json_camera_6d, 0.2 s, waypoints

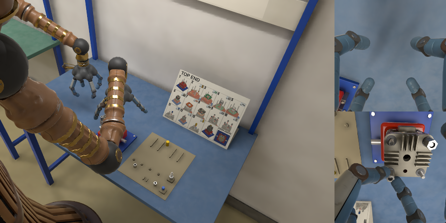R -233 13 1282, -10 71 70, -25 -69 67, 9, tips 0 -13 178, 115 0 177, 1 15 178, -128 0 172. L -459 -123 1498, -9 72 69, -63 -58 52, 101, tips 0 60 179, 61 0 179, 0 -60 179, -60 0 179. Base. Camera 1108, 9 -71 -69
{"right": {"position": [-0.233, 0.013, 1.282], "rotation": [-0.963, 0.110, -0.245, -0.251, -0.694, 0.675], "gripper": 0.009, "thumb": [0.000, -0.013, 0.178], "index": [0.115, 0.000, 0.177], "middle": [0.001, 0.015, 0.178], "ring": [-0.128, 0.000, 0.172]}, "left": {"position": [-0.459, -0.123, 1.498], "rotation": [-0.775, 0.386, -0.501, -0.626, -0.581, 0.520], "gripper": 0.101, "thumb": [0.000, 0.060, 0.179], "index": [0.061, 0.000, 0.179], "middle": [0.000, -0.060, 0.179], "ring": [-0.060, 0.000, 0.179]}, "base": [0.000, 0.000, 0.000]}

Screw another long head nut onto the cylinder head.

{"right": {"position": [-0.234, 0.014, 1.283], "rotation": [-0.973, -0.211, 0.095, 0.214, -0.666, 0.715], "gripper": 0.000, "thumb": [0.000, -0.004, 0.172], "index": [0.115, 0.000, 0.177], "middle": [0.000, 0.002, 0.171], "ring": [-0.130, 0.000, 0.170]}, "left": {"position": [-0.459, -0.123, 1.498], "rotation": [-0.775, 0.386, -0.501, -0.626, -0.581, 0.520], "gripper": 0.101, "thumb": [0.000, 0.060, 0.179], "index": [0.062, 0.000, 0.179], "middle": [0.000, -0.060, 0.179], "ring": [-0.060, 0.000, 0.179]}, "base": [0.000, 0.000, 0.000]}
